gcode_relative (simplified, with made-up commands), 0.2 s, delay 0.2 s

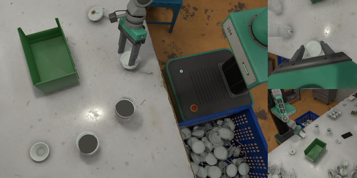R 594 -61 69, 22 39 -89, 29 -90 -32, 68. Camera 742 303 895, -16 -26 -95, -96 25 10

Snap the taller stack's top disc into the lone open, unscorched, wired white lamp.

G91 G1 X0.2 Y-0.8 Z-1.2 A0.0 B0.0 C0.0 S63.2
